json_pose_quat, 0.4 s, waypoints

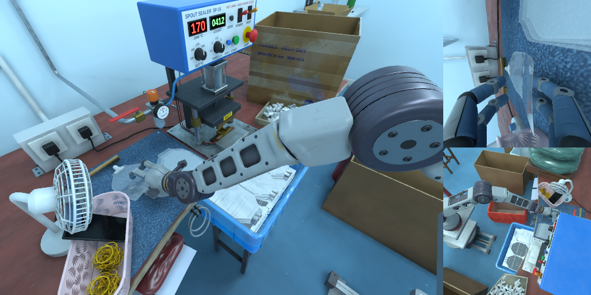R 1154 330 803, 88 12 -46, -46 -7 -89, 34, tips 18 -26 147, 18 24 147, -18 24 148, -18 -24 147. Camera 704 478 1310, 46 -56 -69, -78 -63 -1
{"arm": {"position": [1.154, 0.330, 0.803], "rotation": [0.390, -0.647, 0.560, -0.340], "gripper": 0.034, "thumb": [0.018, -0.026, 0.147], "index": [0.018, 0.024, 0.147], "middle": [-0.018, 0.024, 0.148], "ring": [-0.018, -0.024, 0.147]}}

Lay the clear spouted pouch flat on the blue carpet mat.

{"arm": {"position": [1.128, 0.326, 0.809], "gripper": 0.067, "thumb": [0.018, -0.041, 0.146], "index": [0.018, 0.042, 0.147], "middle": [-0.018, 0.042, 0.146], "ring": [-0.018, -0.041, 0.146]}}
